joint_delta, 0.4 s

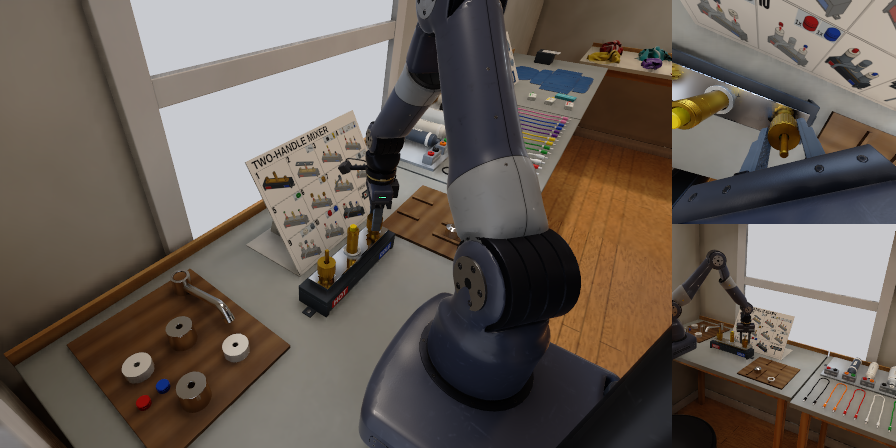R joints 40 48 94 0 39 102, 397 -277 103, 0 0 -100, 62 -78 0, 39. Torso joints 584. Base. Camera 56 388 655, 45 -65 -61, -81 -59 3

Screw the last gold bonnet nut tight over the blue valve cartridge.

R501501500500499999489 B500500500
